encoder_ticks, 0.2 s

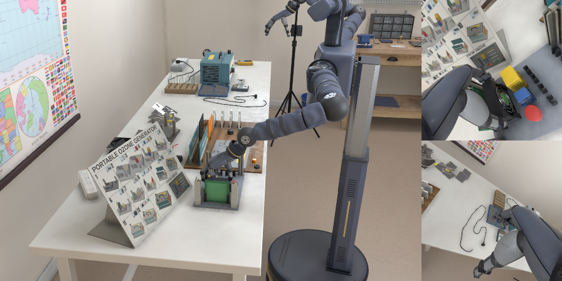R joints 40 123 -12 118 117 -69 19, 361 -411 441, 0 0 -100, 100 0 0, 96, tips 15 -12 123, 21 106 124, 4 106 125, -13 107 122, -28 104 102. L joints 83 107 -107 101 82 -29 7, 379 596 83, 0 1 -100, -99 -15 0, 75, tips 15 -2 125, 23 -92 126, 6 -92 126, -10 -43 56, -22 -42 51. Torso joints 819. Base. Camera -45 1949 909, 29 -86 -42, -95 -32 0
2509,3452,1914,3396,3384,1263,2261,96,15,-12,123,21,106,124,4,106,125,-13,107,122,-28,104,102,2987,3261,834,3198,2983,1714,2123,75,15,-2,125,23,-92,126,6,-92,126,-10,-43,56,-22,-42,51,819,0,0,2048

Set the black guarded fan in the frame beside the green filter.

2509,3452,1915,3396,3385,1263,2261,96,15,-12,123,21,106,124,4,106,125,-13,107,122,-28,104,102,2987,3262,833,3196,2987,1715,2119,61,15,-4,125,23,-91,126,6,-91,126,-10,-43,56,-22,-42,51,819,0,0,2048
